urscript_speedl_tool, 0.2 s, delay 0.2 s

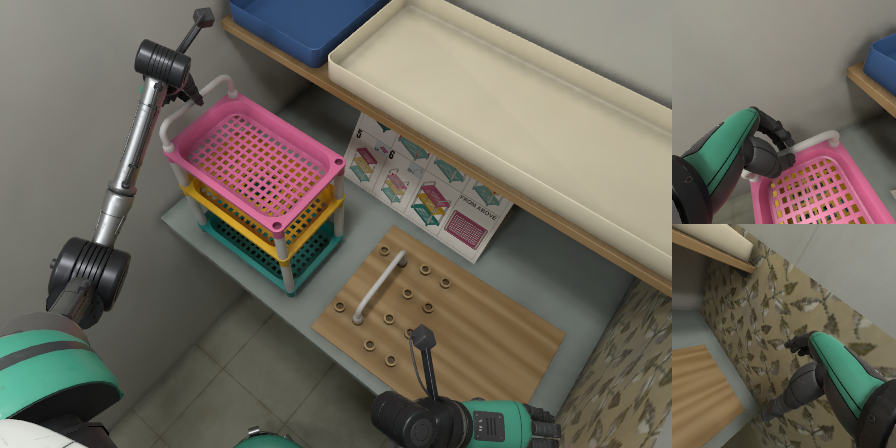R 241 771 119, 34 94 10, 94 -33 -11, 96, tips 15 -12 123, 21 106 124, 4 106 125, -13 107 122, -28 104 102. L -274 707 686, 27 94 21, 78 -8 -62, 7, tips 15 -32 124, 24 -53 125, 7 -54 125, -10 -43 56, -22 -42 51. Camera 1094, 0 87 50, 100 0 0

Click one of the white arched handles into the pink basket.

speedl(in_tool([0.000, 0.000, 0.000, 0.00, 0.00, 0.00]), a=5) # right
rq_move(0) # right
set_thumb([0.000, 0.000, 0.000]) # right
set_index([0.000, 0.000, 0.000]) # right
set_middle([0.000, 0.000, 0.000]) # right
set_ring([0.000, 0.000, 0.000]) # right
set_little([0.000, 0.000, 0.000]) # right
speedl(in_tool([0.009, 0.004, -0.020, 0.00, 0.00, 0.00]), a=5) # left
rq_move(255) # left
set_thumb([0.000, 0.000, 0.000]) # left
set_index([0.000, 0.000, 0.000]) # left
set_middle([0.000, 0.000, 0.000]) # left
set_ring([0.000, 0.000, 0.000]) # left
set_little([0.000, 0.000, 0.000]) # left
